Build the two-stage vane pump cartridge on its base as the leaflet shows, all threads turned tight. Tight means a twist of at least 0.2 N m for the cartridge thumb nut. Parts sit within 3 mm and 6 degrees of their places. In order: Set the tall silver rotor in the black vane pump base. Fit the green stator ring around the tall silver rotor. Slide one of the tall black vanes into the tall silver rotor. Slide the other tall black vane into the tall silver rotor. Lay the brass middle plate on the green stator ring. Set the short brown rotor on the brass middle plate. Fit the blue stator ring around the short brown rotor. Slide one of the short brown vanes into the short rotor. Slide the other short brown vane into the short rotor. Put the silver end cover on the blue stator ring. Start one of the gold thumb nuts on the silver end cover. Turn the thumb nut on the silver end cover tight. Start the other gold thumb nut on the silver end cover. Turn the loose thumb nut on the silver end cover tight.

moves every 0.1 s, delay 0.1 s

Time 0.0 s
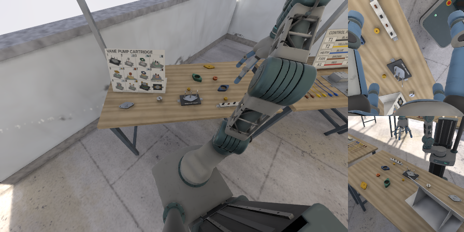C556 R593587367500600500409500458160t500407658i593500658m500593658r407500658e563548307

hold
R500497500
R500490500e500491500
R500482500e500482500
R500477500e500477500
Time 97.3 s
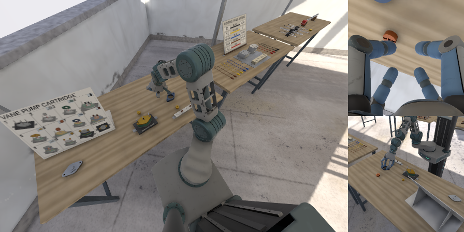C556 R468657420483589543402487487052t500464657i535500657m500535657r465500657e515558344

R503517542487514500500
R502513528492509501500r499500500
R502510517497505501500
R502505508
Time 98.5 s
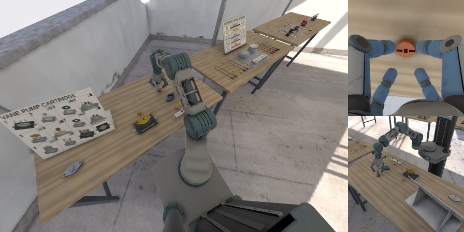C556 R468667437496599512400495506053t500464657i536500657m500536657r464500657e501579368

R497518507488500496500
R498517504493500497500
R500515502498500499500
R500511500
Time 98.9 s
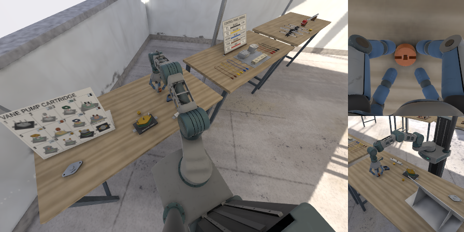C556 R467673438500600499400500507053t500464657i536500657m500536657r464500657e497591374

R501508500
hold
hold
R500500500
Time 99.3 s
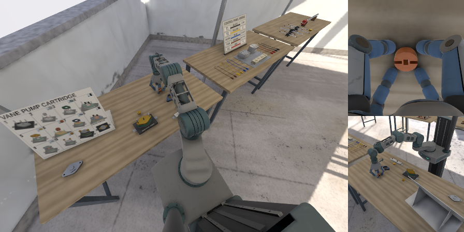C556 R467676438500600500400500507053t500464657i536500657m500536657r464500657e496592375

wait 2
Rt500505500i495500500m500495500r505500500
hold
Ri495500500
Rt500505500i495500500m500495500r505500500
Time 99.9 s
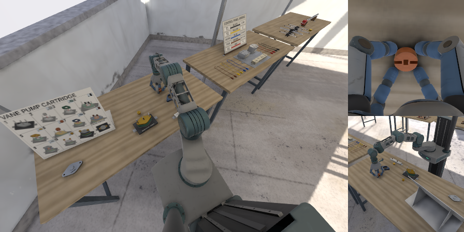C556 R467676438500600500400500507044t500468657i532500657m500532657r468500657e496592375

Rt500505500i495500500m500495500r504500500
Rt500505500i495500500m500495500r504500500
Rt500499500i495500500m500495500r505500500
Rt500499500i500500499m500500499
Rt500504499i495500498m500495498r504500499
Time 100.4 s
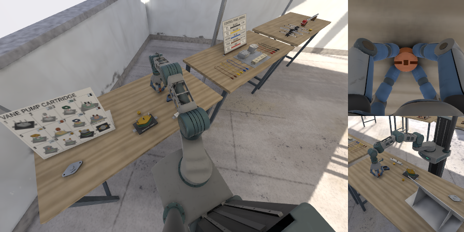C556 R467676438500600500400500507038t500471658i529500658m500528657r472500658e496592375

Rt500510497i487500495m500487495r512500495
Rt500512495i483500493m500484493r515500493
hold
R499494498t500510496
R499484495501500500500
R497477488505500502500
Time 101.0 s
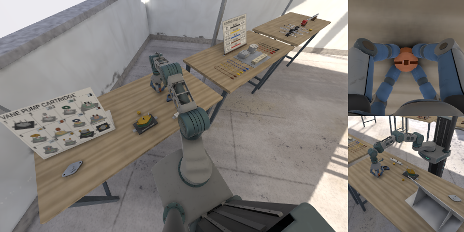C556 R467675437500600500400500507034t500473657i527500657m500527657r474500657e497589373

R496476477511500504500i483500493m500484493r515500493e518453470
R495477468515500506500t500512495i481500491m500482492r517500492
R494477462518501508500t500514494i478500489m500479490r520500490
R492480457521501511500
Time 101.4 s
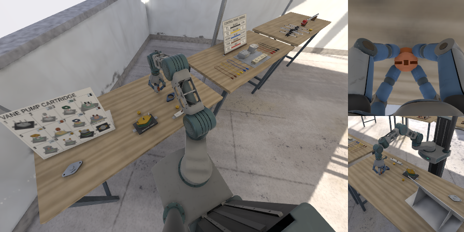C556 R465665428493598518401492506034t500473657i527500657m500526657r474500657e505569358

R491481452524500512500i478500490
R491481445522500513500r519500491
R489480440516500512500
R487481438504500508500
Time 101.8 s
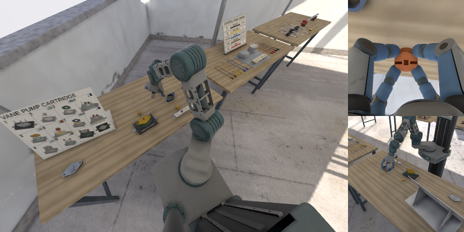C556 R461656408476584548404472502034t500473657i527500657m500526657r474500657e516554335

R486483439493499502500
R485485439482500495500
R483487439472500488500
R483489440469500484500
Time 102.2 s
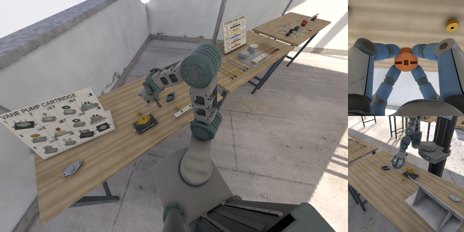C556 R455649382476590537404472506034t500473657i527500657m500526657r474500657e520550325

R484492443471500482500
R487499451479500485500
R489506461487499490500
R494512476493499495500
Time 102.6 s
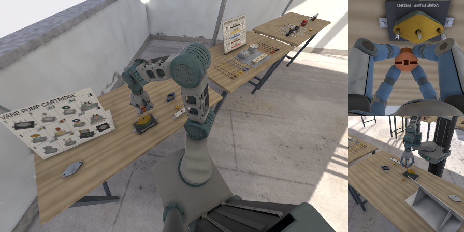C556 R450648359497600504401496512034t500473657i527500657m500526657r474500657e510551327

R497514490497500498500
R500511498
R500505500
hold
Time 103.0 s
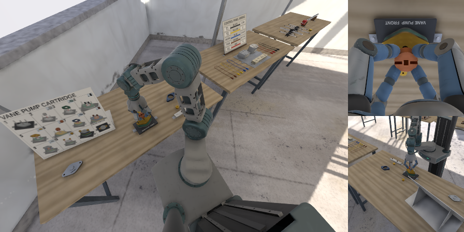C556 R449653354500600500401500512034t500473657i527500657m500526657r474500657e506552328

hold
hold
R501500500500500501500
R502501501
R501503501500500501500
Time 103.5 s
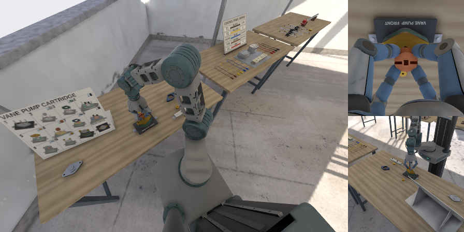C556 R449653354500600500401500512034t500473657i527500657m500526657r474500657e507552328

R500504500
R500505500
R500505500
R500505500
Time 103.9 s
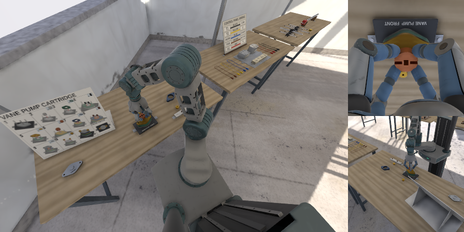C556 R450655354499600500401499512034t500473657i527500657m500526657r474500657e506552328

R500505500
R501506500
R501506500i478501489r519501491
R501505500i478501489r519501491
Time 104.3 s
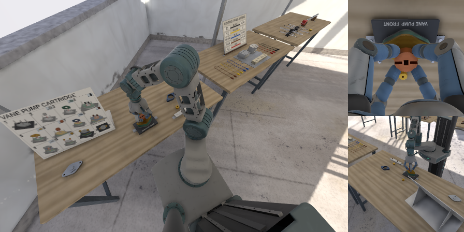C556 R449657354499600500401499512034t500473657i527500657m500526657r474500657e505552329

R501505499i478501489r519501491
R500506499i478501489r519501491
R500506500i478501489r519501491
R501505500i478501490m499478490r519501492
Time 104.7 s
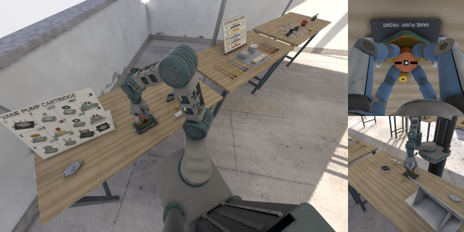C556 R449660354499600500401499512034t500473657i527500657m500526657r474500657e504553329

R501504500i478501490r519501492
Ri478501490r519501492
Ri478501489r519502491
Ri478502489r519502491
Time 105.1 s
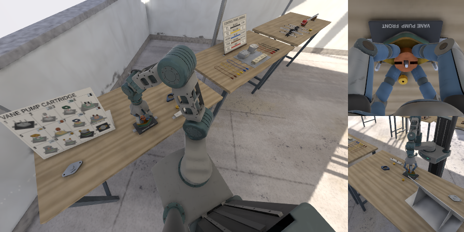C556 R449661355499600500401499512034t500473657i527500657m500527657r473500657e503553330

Ri478502489r519502491
R500501500t500512495i481501491m499481491r516501492
Rt500505498i492501497m500492497r507501497
Rt500499500i501500500m500501500r499500500
Rt500497500i503500500m500503500r497500500
Rt500495500i505500500m500505500r495500500
Rt500485500i514500500m500515500r485500500
Rt500482500i518500500m500520500r481500500
Rm500515500
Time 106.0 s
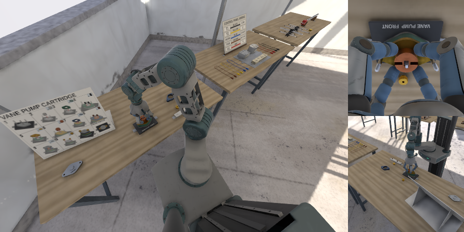C556 R450662355499600500401499512053t500463657i536500657m500536657r465500657e503554330

Rt500493500i508500500r492500500
Rr497500500
R500499500
R500491500
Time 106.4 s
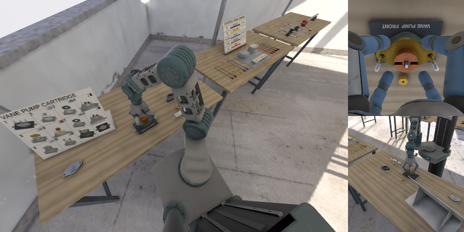C556 R450662355499600500401499512075t500453657i547500657m500547657r453500657e503554330

R501482500
R512479505503499503500
R526482511508497506500
R542488520518496510500
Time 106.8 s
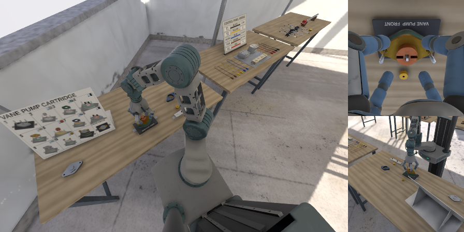C556 R451656355497600501401497511076t500453657i547500657m500547657r453500657e508552328

R551496528529494514500
R554501537533492511500
R553504543530492504500e536501488
R545508549520493496500e516505500
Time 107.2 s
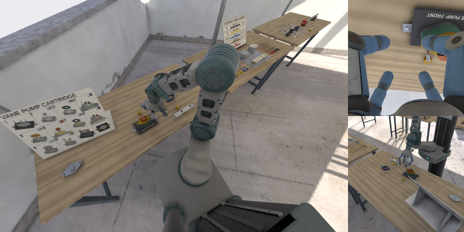C556 R472653371478589539403478496076t500453657i547500657m500547657r453500657e535548318

R540510552509493490500e501507512
R533511558498493487500e491508527
R527512561491494486500e486512539
R520512556488495489500
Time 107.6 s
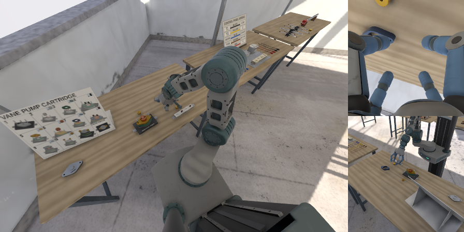C556 R488657394486588544402492484076t500453657i547500657m500547657r453500657e532552328

R515511548490496492500
R509510535494497496500
R504510523497498498500
R502506511
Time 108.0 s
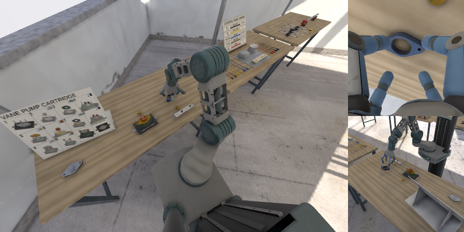C556 R494662411493595531402500478076t500453657i547500657m500547657r453500657e528558342

hold
hold
hold
hold
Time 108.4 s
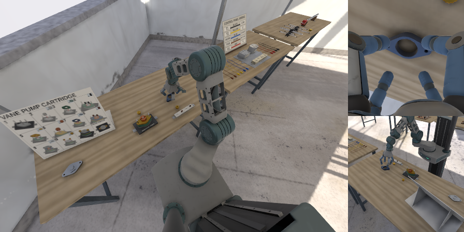C556 R494663413493595531402500478076t500453657i547500657m500547657r453500657e528558343

R499503504494500499500
R498506507488499498500
R497509510483499497500
R497512511482500496500
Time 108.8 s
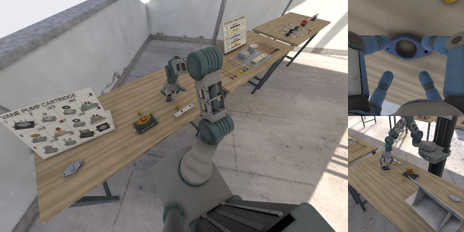C556 R494664414494597523403500477076t500453657i547500657m500547657r453500657e526560347

R498515509485500496500
R498518506489499497500
R499517503
R500515501
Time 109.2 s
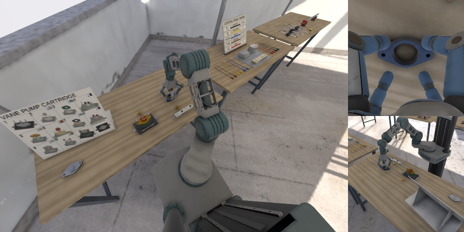C556 R493671417500600501403500477076t500453657i547500657m500547657r453500657e520569359

R500511501
R501508500
R500505500
R500502500
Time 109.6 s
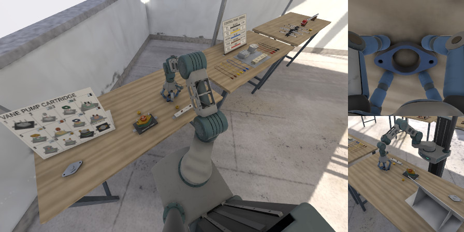C556 R493676417500600500403500477076t500453657i547500657m500547657r453500657e519572362

hold
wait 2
Rt500504500i495500500m500495500r505500500
hold
Rt500504500i495500500
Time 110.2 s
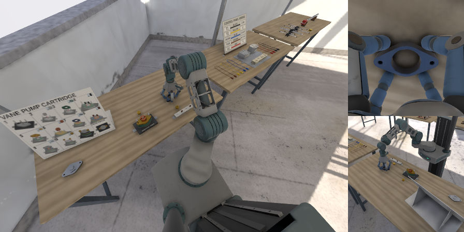C556 R493676418500600501403500477072t500454657i545500658m500546657r454500657e519572362

Rt500504500i495500500m500495500r504500500
Rt500504500i495500500m500495500r504500500
Rt500504500i495500500m500495500r504500500
Rt500501500i500500499m500501500r504500500
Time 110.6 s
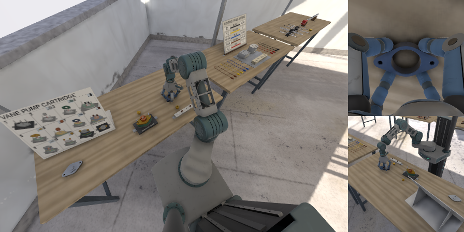C556 R493676418500600501403500477061t500460657i540500657m500540657r460500657e519572362

Rt500503499i493500498m500494498r505500499
Rt500510497i483500494m500484495r515500495
Rt500516495i473500491m500474491r524500491
R499494499t500517495i472500490m500473490r526500490
R499484498501501500500t500516495i473500490
R493472489506502502500
R485463476515504505500
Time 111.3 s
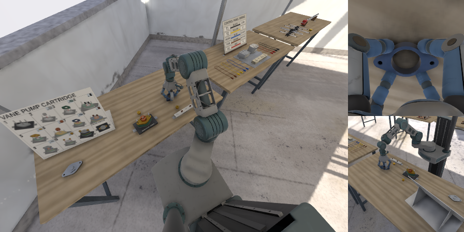C556 R492671416499600504402500478059t500461657i539500657m500539657r461500657e520568357

R477461463524505509500
R473465455530506513500
R471471451528507515500
R470475450519506515500
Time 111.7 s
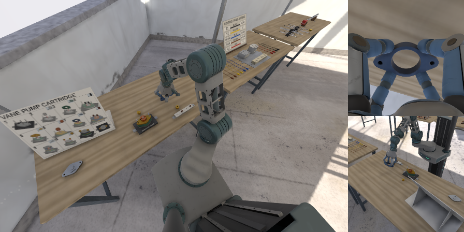C556 R481656400484589542402490485059t500461657i539500657m500539657r461500657e528552331

R468477451507505513500
R466480452495506509500
R465482452483506503500
R463484452472506495500
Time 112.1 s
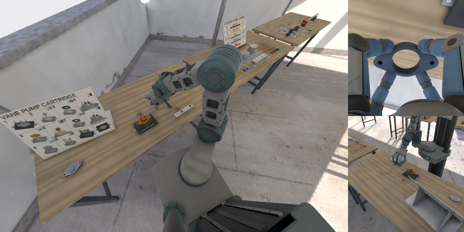C556 R467647379476588542403476495059t500461657i539500657m500539657r461500657e532548320

R463487454469506489500
R464491456471505486500e457509519
R469497461477504487500e458511518
R478504469486503490500
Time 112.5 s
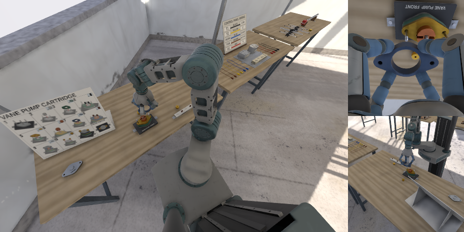C556 R454644359495600506401494510059t500461657i539500657m500539657r461500657e517551326

R485510480493501495500
R493513490497500498500
R499511498
hold
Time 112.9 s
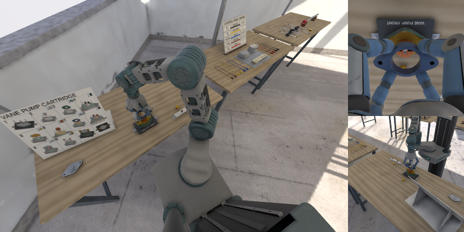C556 R450649353500600500401500511059t500461657i539500657m500539657r461500657e510553327

hold
hold
hold
hold
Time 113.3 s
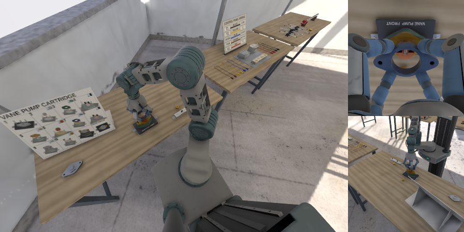C556 R450649353500600500401500511059t500461657i539500657m500539657r461500657e510553328

R501500500500501500500
R502501500501501501500
R502503500
R501504500
R500505500
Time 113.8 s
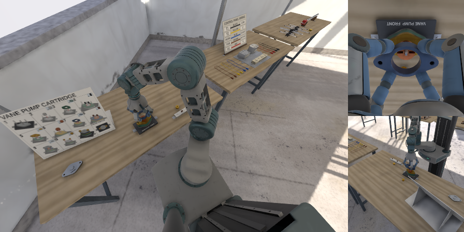C556 R450650354499600501401499512059t500461657i539500657m500539657r461500657e510553328

R500505500
R500505500
R500505500
R500505500
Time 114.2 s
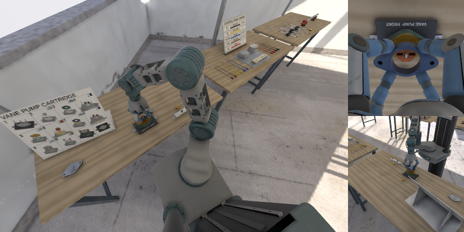C556 R450653354499600501401499512059t500461657i539500657m500539657r461500657e509554328

R500505500
R500505500
R500505500
R500504500
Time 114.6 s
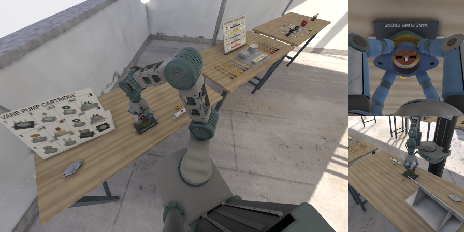C556 R450655354499600501401499512059t500461657i539500657m500539657r461500657e508554328

R501504500
R501505500
R500505500
R500505500
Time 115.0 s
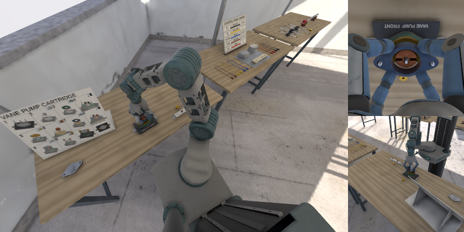C556 R450658354499600501401499512059t500461657i539500657m500539657r461500657e507555329

R500505500
R500505499
R500505499
R501504500
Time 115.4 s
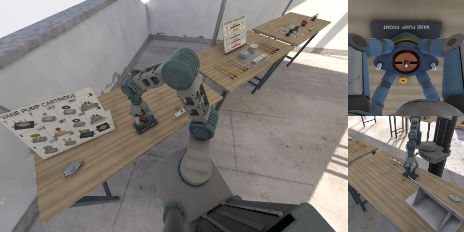C556 R450660354499600501401499512059t500461657i539500657m500539657r461500657e506555329

R501503500
hold
hold
hold
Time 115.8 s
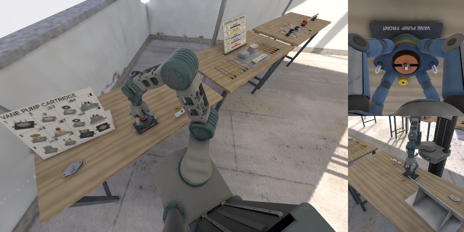C556 R450661354499600501401499512059t500461657i539500657m500539657r461500657e505555330

R500501500t500513496i481501496m501478492r522501492
Rt500500502i501501502m501491500r499501502
Rt500480506i537500504m501519506r463500505
Rt500458504i569500492m500545503r430500492
Rt500452499i578500480m500549500r422500480
R500499500500500500500m500540495
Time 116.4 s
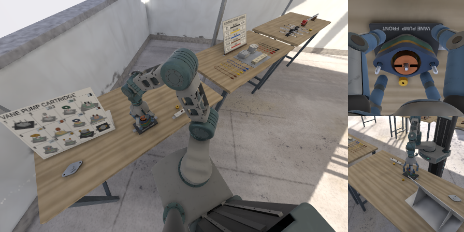C556 R450662354499600501401499512128t500424662i595500657m500572663r405500656e505556330

R500499500t500483496m500521495
Rt500493498i511500491m500510497r489500492
Rr494500496
R500496500t500509499m500491499
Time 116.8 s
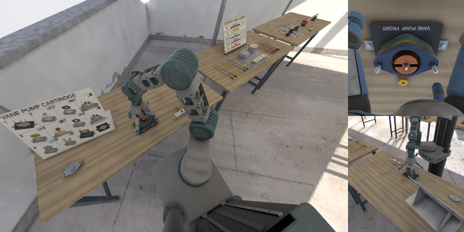C556 R450662354499600500401499512160t500407658i622500640m500592658r378500640e505556330

R500486500t500512500m500489500
R504475501502502502500t500511500i501500499m500489500
R514467504506506506500t500511500m500489500
R529468507512510511500t500511500m500489500
